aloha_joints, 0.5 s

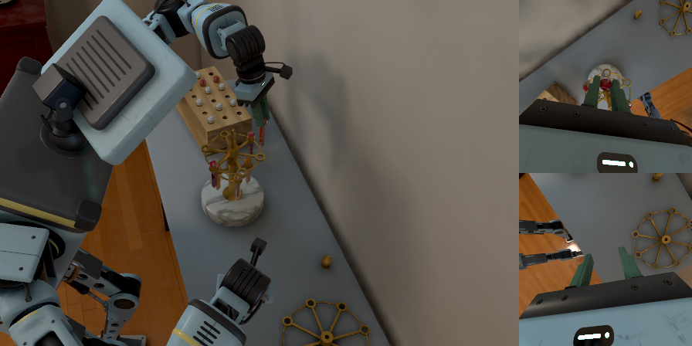R joints 109 52 -74 111 102 -79 -31, 478 -170 220, 0 43 -90, 100 -3 -1, 46. L joints -37 124 86 110 102 -89 30, 496 258 337, 24 -11 -96, -42 -91 0, 20. Torso joints 404. Base. Camera 481 -730 1220, 1 67 -74, 100 3 5
[-0.647, 2.163, 1.506, 1.922, 1.781, -1.545, 0.526, 0.18, 1.902, 0.910, -1.294, 1.931, 1.780, -1.380, -0.535, 0.42, 0.404, 0.000, 0.000, 0.000]

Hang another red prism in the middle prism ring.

[-0.662, 2.169, 1.488, 1.946, 1.764, -1.511, 0.552, 0.00, 1.902, 0.911, -1.293, 1.931, 1.780, -1.380, -0.535, 0.42, 0.404, 0.000, 0.000, 0.000]
